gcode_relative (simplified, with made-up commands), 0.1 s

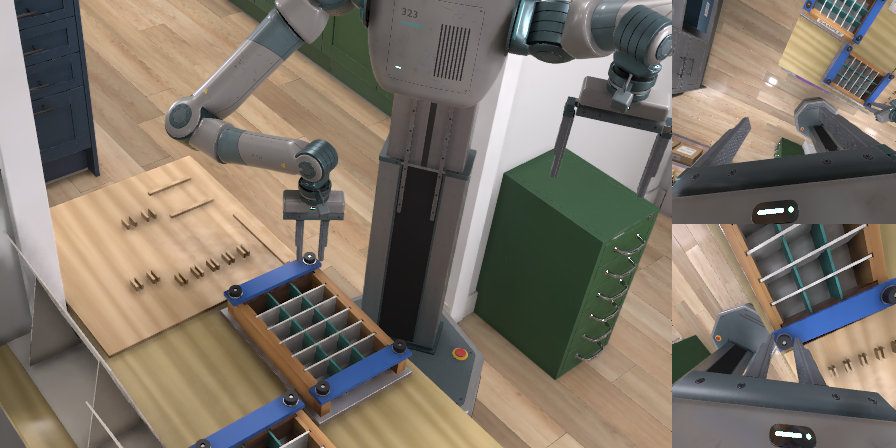R 386 -165 953, 0 0 -100, 34 -94 0, 36. L 576 359 1454, 0 0 -100, 0 -100 0, 128. Base. Camera 1837 224 2320, -74 -17 -65, -28 96 7

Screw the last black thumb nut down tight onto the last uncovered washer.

T1 G91 G1 X-0.4 Y-3.5 Z18.6
